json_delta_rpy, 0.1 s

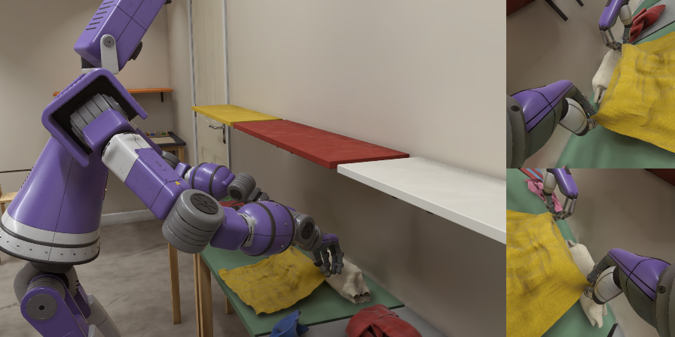R 572 -220 66, 31 0 -95, 73 64 24, 0, tips 16 40 123, 22 54 125, 4 53 124, -12 50 122. L 566 18 62, 31 0 -95, -73 65 -23, 0, tips 16 -41 122, 20 -56 124, 4 -56 125, -13 -53 122. Base. Camera 17 -1287 605, 31 93 -22, 95 -32 -2

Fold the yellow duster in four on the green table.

{"right": {"position": {"x": -0.9, "y": -0.4, "z": 2.6}, "rotation": {"roll": -0.1, "pitch": -0.5, "yaw": 0.0}}, "left": {"position": {"x": 0.6, "y": -0.1, "z": 2.6}, "rotation": {"roll": 0.0, "pitch": -0.3, "yaw": 0.0}, "grip": 0.01}}
